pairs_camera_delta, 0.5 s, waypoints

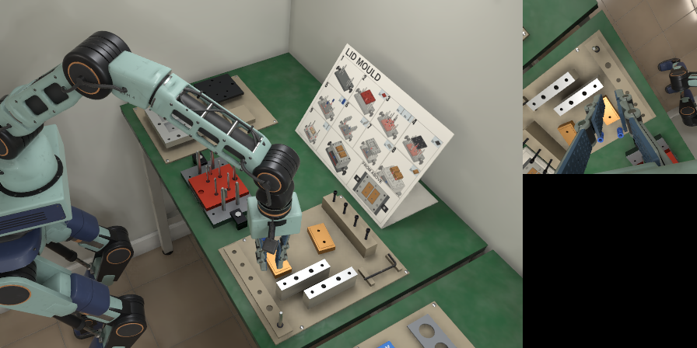R 21 181 1098, -2 68 74, -99 11 -12, 22. Base. Camera 1059, 1 -68 -73

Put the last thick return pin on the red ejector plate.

position x=+20 y=+77 z=-35 rotation rx=-0.5 ry=+0.3 rz=-0.3
